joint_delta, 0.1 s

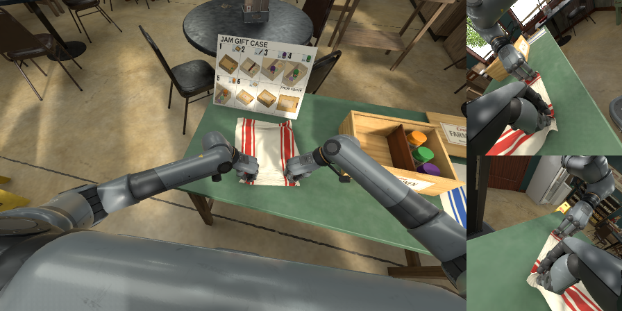R joints 16 50 -36 105 82 -69 -65, 446 -175 17, 0 -1 -100, -12 99 -1, 0, tips 16 35 123, 24 52 125, 6 49 125, -13 40 63. L joints 21 37 -54 110 52 -56 -25, 426 2 17, 0 0 -100, -15 99 0, 0, tips 16 -42 123, 24 -55 124, 6 -52 125, -14 -42 56. Torso joints 746. Base. Head 8 58. Camera 116 10 666, 53 7 -85, 14 -99 0

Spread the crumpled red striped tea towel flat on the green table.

R500497498492500501496500t505533484i499483492m500483490r500500498 L501499499494503500497501t506468483i499515493m500519489r500500500 B500500500 E500500
